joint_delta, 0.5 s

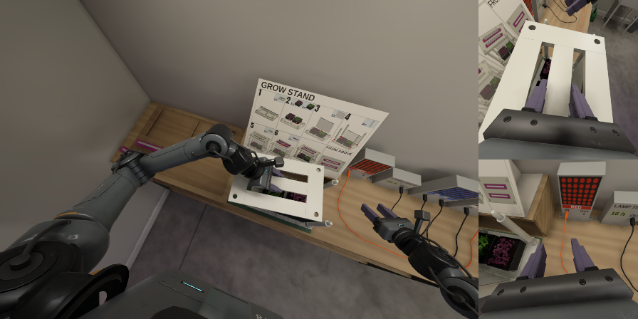R joints 73 95 -112 117 -8 -8 -103, 437 -428 205, 66 24 -71, 34 -94 0, 50. L joints 39 27 -52 114 -68 -24 -118, 393 -64 261, 10 -70 -71, -99 -13 0, 44. Torso joints 768. Base. Head 20 69. Camera 213 19 853, 34 12 -93, 34 -94 0

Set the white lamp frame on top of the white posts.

R499498499499502500500500 L545377454349510512415490 T501 B500500500
